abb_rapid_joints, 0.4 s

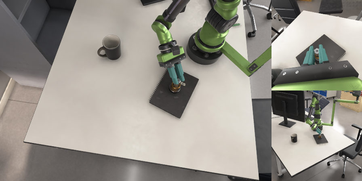R joints 4 14 -19 143 42 75 5, 258 73 103, 12 77 -63, 99 -16 0, 18. Camera 590 237 777, -23 -31 -92, -81 59 0
MoveAbsJ [4.3,13.7,-18.8,142.8,42.4,74.9,4.5], vmax, fine, tool0;
g_MoveTo 18.2;

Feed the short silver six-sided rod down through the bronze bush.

MoveAbsJ [4.6,16.1,-18.4,142.8,44.3,74.2,2.2], vmax, fine, tool0;
g_MoveTo 9.0;
